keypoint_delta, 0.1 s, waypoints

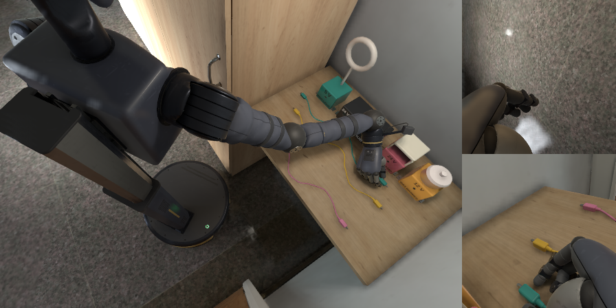R 541 795 248, 58 72 -39, -56 0 -83, 13, tips 16 27 124, 15 66 126, 6 44 75, -10 40 66, -21 39 60. L -475 1008 536, -37 77 -51, 43 -35 -83, 96, tips 15 12 123, 21 -106 124, 4 -106 125, -13 -107 122, -28 -104 102. Base. Camera 1648, 0 92 40, 100 0 0

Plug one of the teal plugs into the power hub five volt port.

R502504499496500496501500504t499502500i500498500m500500499r500500500l500499500 L500500500500500500501501500 B501500500
